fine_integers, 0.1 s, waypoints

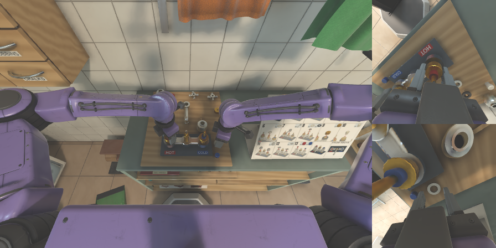R 402 -155 53, 0 0 -100, 94 -33 0, 48. L 395 72 94, 0 0 -100, 76 65 0, 42. Base. Head 0 57. Camera 120 0 627, 54 0 -84, 0 -100 0
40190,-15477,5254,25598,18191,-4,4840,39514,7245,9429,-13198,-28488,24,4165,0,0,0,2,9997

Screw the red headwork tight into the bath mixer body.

40245,-15415,5389,25639,18120,-15,4840,39448,7199,9501,-21682,-22701,5,3681,32,1,-9,0,9996
